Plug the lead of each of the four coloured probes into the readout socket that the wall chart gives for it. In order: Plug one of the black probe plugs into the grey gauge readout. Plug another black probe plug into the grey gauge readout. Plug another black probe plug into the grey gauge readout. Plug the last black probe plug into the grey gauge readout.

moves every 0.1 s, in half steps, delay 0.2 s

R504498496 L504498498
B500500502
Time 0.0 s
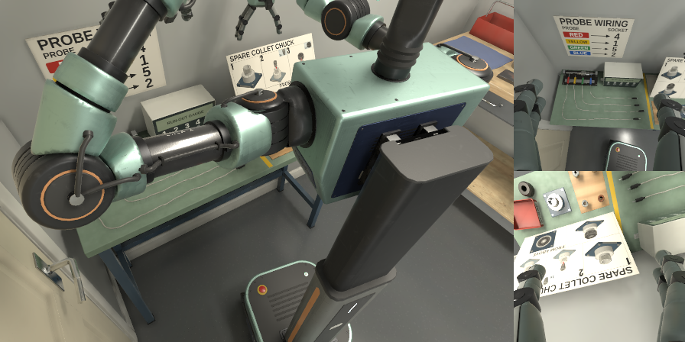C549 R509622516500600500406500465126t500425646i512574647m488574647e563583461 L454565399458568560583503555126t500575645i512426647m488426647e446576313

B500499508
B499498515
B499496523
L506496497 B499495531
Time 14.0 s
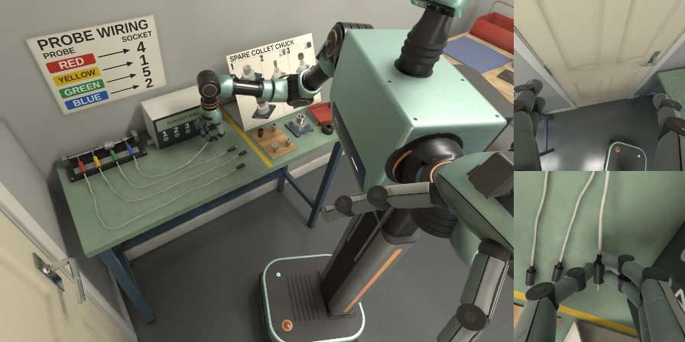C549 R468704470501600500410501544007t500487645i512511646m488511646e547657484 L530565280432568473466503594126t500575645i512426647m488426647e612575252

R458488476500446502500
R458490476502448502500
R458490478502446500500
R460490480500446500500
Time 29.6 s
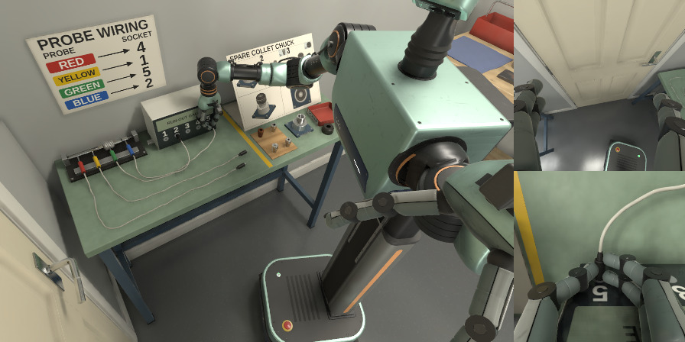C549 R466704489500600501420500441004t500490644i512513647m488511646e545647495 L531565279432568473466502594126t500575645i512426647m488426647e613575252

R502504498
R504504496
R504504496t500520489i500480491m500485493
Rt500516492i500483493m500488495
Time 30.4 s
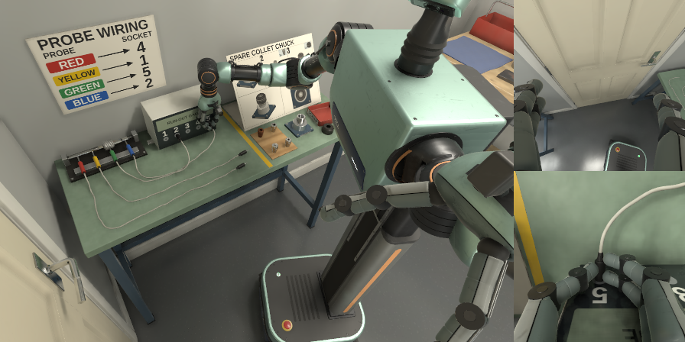C549 R466704489499600502419500441005t500490644i512513647m488511645e546648495 L530565280432568473466503594126t500575645i512426647m488426647e612576252

Rt500500499i500501500m500501500
Rt500499500i500502500m500502500
Rt500498500i500503500m500503500
R504502498t500496500i500504500m500504500
Rt500494501i500505500m500505501
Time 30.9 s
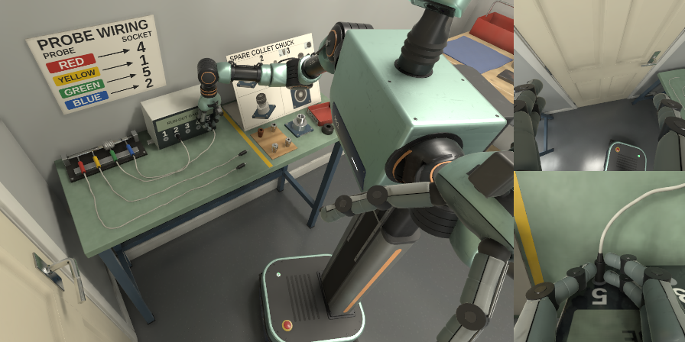C549 R467704489500600501419500441008t500488644i512514647m488513646e546648495 L530565280432568473466503594126t500575645i512426647m488426647e612575252

Rt500494501
Ri500502500
hold
R502496500t500498500m500501500
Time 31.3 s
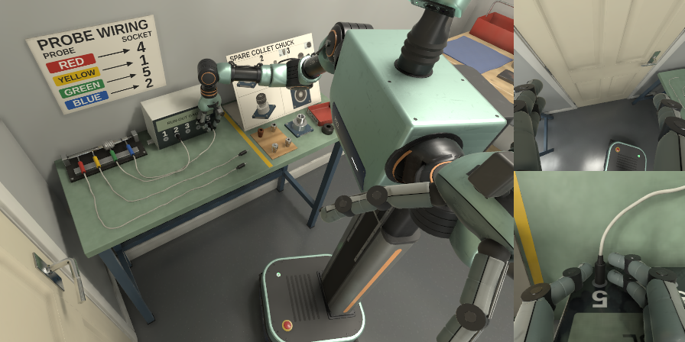C549 R467704488500600501419500441019t500482645i512519647m488518646e546648495 L530565280432568473466503594126t500575645i512426647m488426647e612575252

R507480495m500501500
R511464487t500498500i500501499m500502500
R516462477500508500500
R523468468500518500500t500498500i500503499m500503500
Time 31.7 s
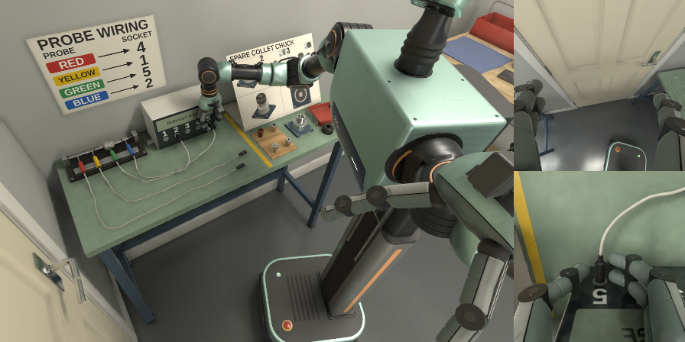C549 R467702488500600501419500441023t500479645i512519647m488519646e546647496 L530565280432568473466503594126t500575645i512426647m488426647e612575252

R534476457498530500500i500502500
R543484450498540500500t500498500i500502500m500502500
R540494458500550500500
R535502471500554498500t500498500i500502500m500501500
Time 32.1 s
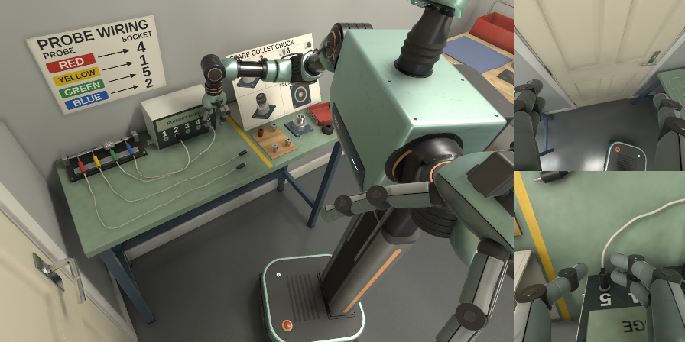C549 R473696480500600501410500456027t500477645i512522646m488522647e549645499 L530565280432568473466503594126t500575645i512426647m488426647e612575252

R532508477498556498500m500501500
R534510479498556500500m500502500
R536512479498556500500
R536512479498556500500t500499500i500501500
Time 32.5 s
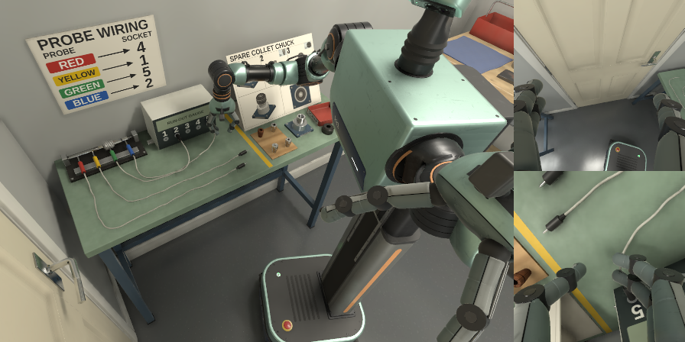C549 R481697473501600501400501494030t500476645i512523646m488523647e554646499 L530565280432568473466503594126t500575645i512426647m488426647e612575252

R536512479500556500500
R536510479500556500500t500498500i500502500m500501500
R536512479498556500500
R534512481498554500500m500501500
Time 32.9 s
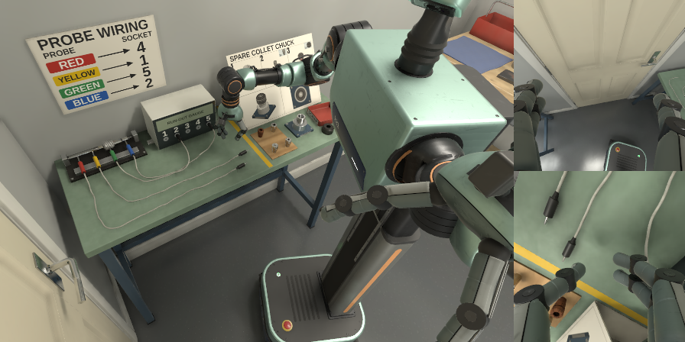C549 R488700469501600500407501536032t500475645i512524646m488524647e560646500 L530565280432568473466503594126t500575645i512426647m488426647e612575252

R530510483500546500500m500501500
R526508484500540500500
R521506490500530498500
R513502493500520498500
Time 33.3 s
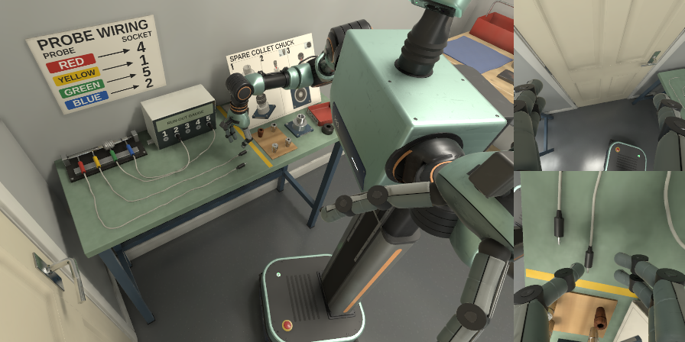C549 R495702464500600499426501568035t500473645i512526646m488525647e566646500 L530565280432568473466503594126t500575645i512426647m488426647e612575252

R509502495498512500500
hold
R502500500500502500500
hold
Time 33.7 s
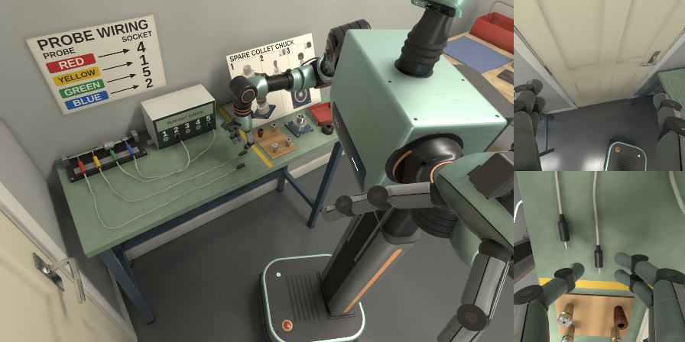C549 R498703463501600499437501577035t500473645i512526646m488526647e568647499 L530565280432568473466503594126t500575645i512426647m488426647e612575252

hold
R502508500t500504500i500496500m500496500
R502516500m500495500
R504522500t500504500i500496500m500495500
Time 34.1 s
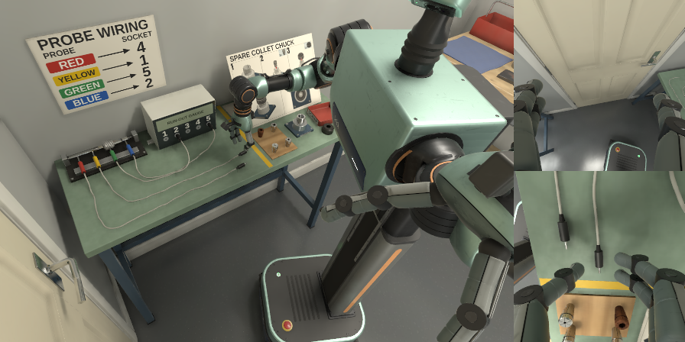C549 R498703463501600499437501578035t500473645i512525646m488526647e568647499 L530565280432568473466503594126t500575645i512426647m488426647e612575252

R504522500502500502500t500500501i500500501m500499500
R502520500t500506499i500496499m500495499
R502518500502502500500t500503500i500497500m500498500
R502522502t500506498i500495499m500495499
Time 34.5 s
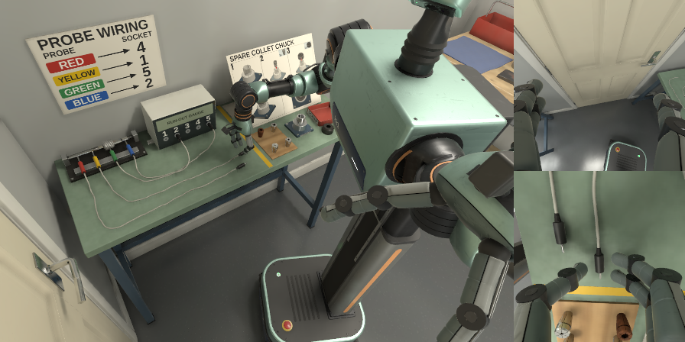C549 R498708463500600500437500578027t500477646i512522647m488521647e570650496 L530565280432568473466503594126t500575645i512426647m488426647e612575252

R502524500t500499500i500499500m500500501
R504522500m500501500
R504520500t500498501
R504512502m500501500
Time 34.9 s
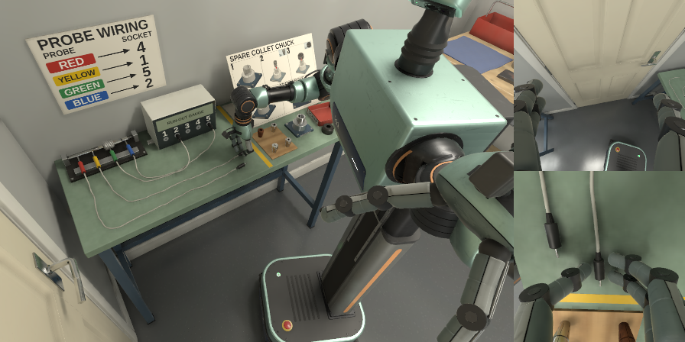C549 R498713463500600500438500578020t500481645i512518646m488518647e572653491 L530565280432568473466503594126t500575645i512426647m488426647e612575252

Rt500503501i500497501m500497501
Rt500503501
Rt500504500i500496500m500496500
Rt500505500i500495500m500495500
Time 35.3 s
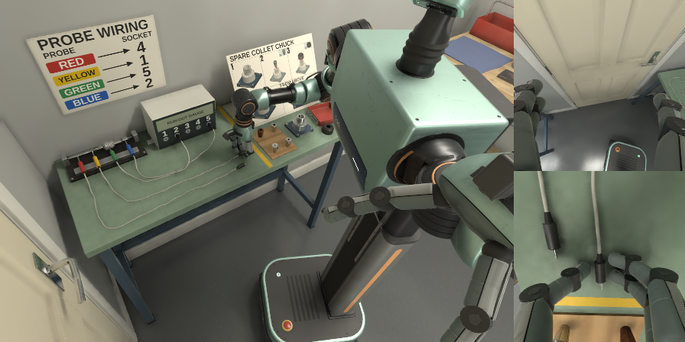C549 R499714463500600500437499578020t500481645i512518647m488518647e573654490 L531565280432568473466502594126t500575645i512426647m488426647e612575251

Rt500505500i500495500m500495500
Rt500505500i500495500m500495500
Rt500505500i500495500m500495500
R502510504500500500500t500505499i500497499m500497499
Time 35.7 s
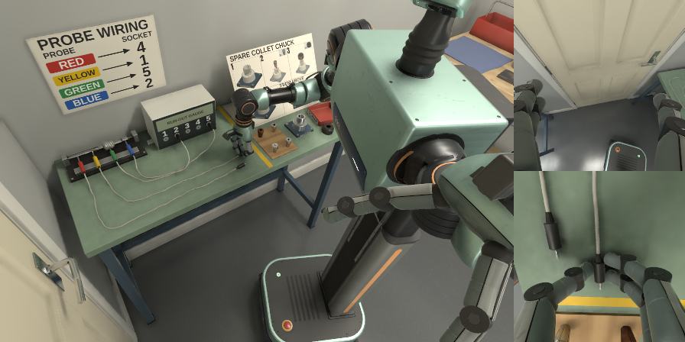C549 R499714462500600500437500578012t500485646i512513647m488514647e573654490 L531565280432568473466502594126t500575645i512426647m488426647e612576251

Rt500514493i500490495m500490495
Rt500523487i500483491m500483491
Rt500525486i500481491m500481491
hold
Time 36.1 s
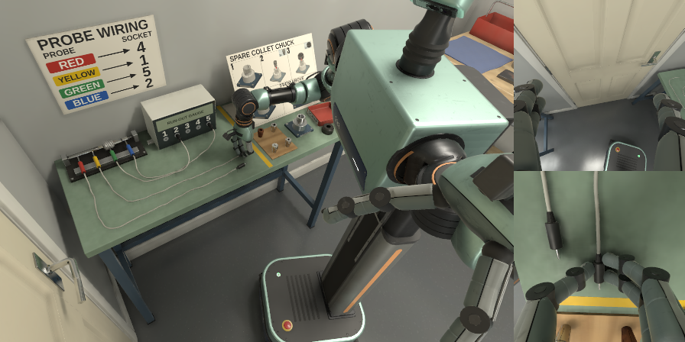C549 R499714462500600500437500578008t500487645i512511646m488512646e573654491 L531565280432568473466502594126t500575645i512426647m488426647e612576251

Rt500523488
hold
hold
R500488504500498500500
R498468502500492500500
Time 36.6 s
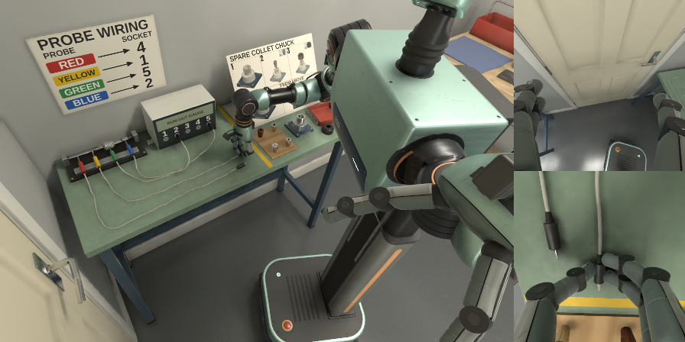C549 R499714462500600500437500578006t500488644i512511646m488511646e573654490 L531565280432568473466502594126t500575645i512426647m488426647e612575252

R488458497500486500500t500520490i500483492m500483493
R478460494500480500500t500515493i500487494m500487494
R459472490500470500500
R441482486500460500500
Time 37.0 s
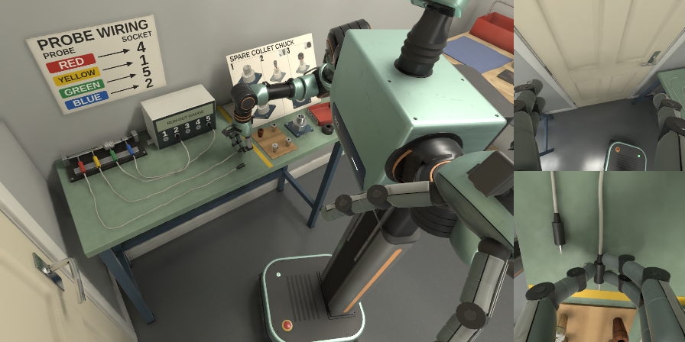C549 R497708462500600500432500573006t500488644i512511646m488511646e571652493 L530565280432568473466503594126t500575645i512426647m488426647e612575252

R427490483500452500500m500487495
R415490482500446500500
R413490482500446500500t500517492i500486494m500486494
R415490482500446500500t500515493m500487494
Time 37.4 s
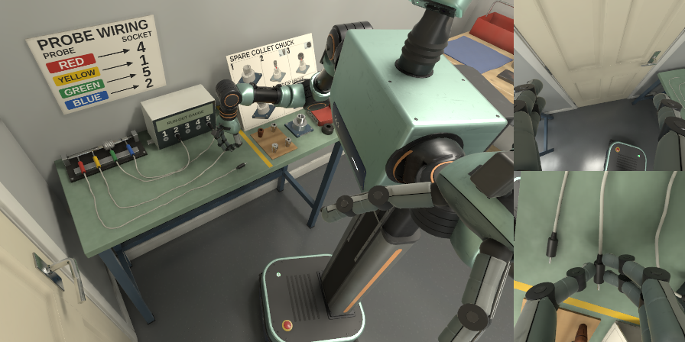C549 R483705459500600500412500548007t500488644i512511646m488511646e560659484 L531565280432568473466503594126t500575645i512426647m488426647e612575252

R415490482500446500500
R415490482500444502500
R415490482502444502500t500517492m500486494
R415490482502446502500t500519491i500484493m500484493
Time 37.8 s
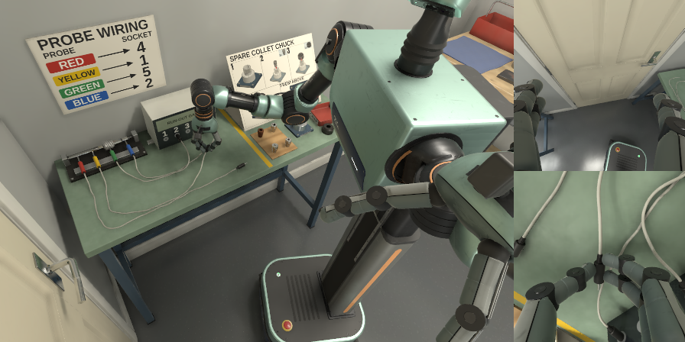C549 R464703455501600499400501509007t500488644i512511646m488511646e542663469 L530565280432568473466503594126t500575645i512426647m488426647e612575252

R419490482500448502500t500521489i500482492m500482492
R429492489500452502500t500522488i500481491m500481491
R440496500500456502500
R453502512500464502500
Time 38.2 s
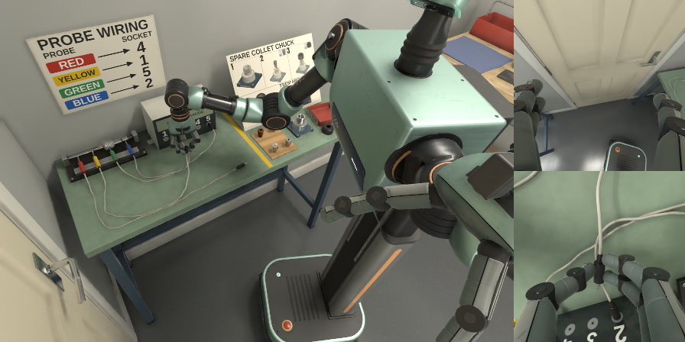C549 R446701451501600499405500470006t500488644i512511646m488511646e525660458 L530565280432568473466503594126t500575645i512426647m488426647e612575252

R466510525500472502500
R473514534500476502500t500517492i500485494m500486494
R479514532500480500500t500515493i500487494m500487494
R486508525502486500500
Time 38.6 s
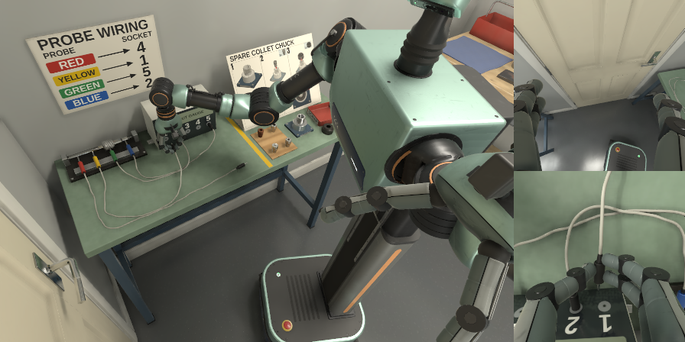C549 R436703454501600499415500447006t500488644i512511646m488511646e515653455 L530565280432568473466503594126t500575645i512426647m488426647e612576252

R495504514
hold
R502498500500500502500
hold
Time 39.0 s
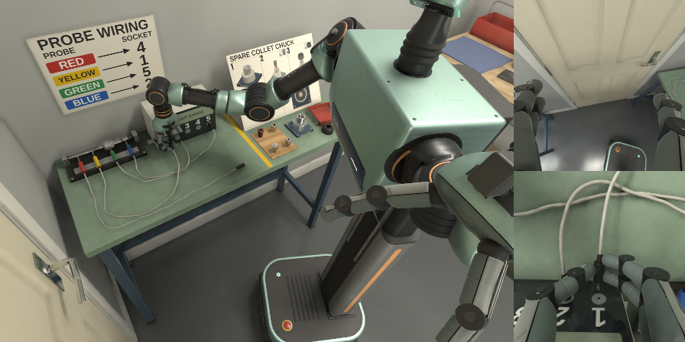C549 R433705458501600500420501440006t500487644i512511646m488511646e512650457 L530565280432568473466503594126t500575645i512426647m488426647e612576252

R502498504
R497498510500498500500
R493496515498496502500
R490496517
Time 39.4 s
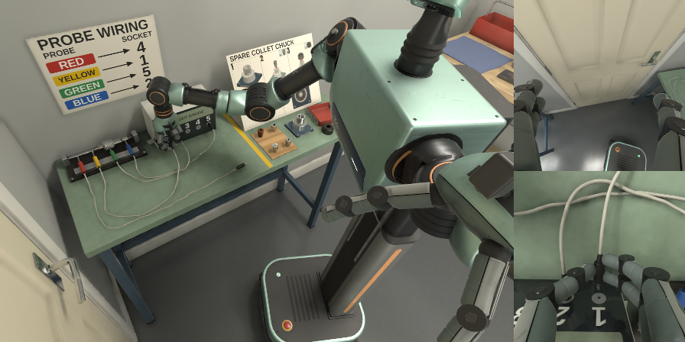C549 R433705459500600500420500439006t500487644i512511646m488511646e512650457 L530565280432568473466503594126t500575645i512426647m488426647e612576252

R493498515
R493498513
R495498512
R497496510t500517493i500485494m500486494
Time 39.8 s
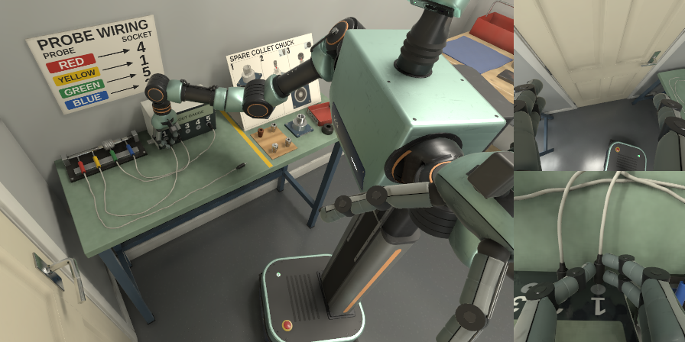C549 R430705462500600499422499438006t500487644i512511646m488511646e510649458 L530565280432568473466503594126t500575645i512426647m488426647e612576252

Rt500519491i500483493m500484493
Rt500521489i500482492m500483492
Rt500522488i500481491m500481491
R497498508t500523487i500480490
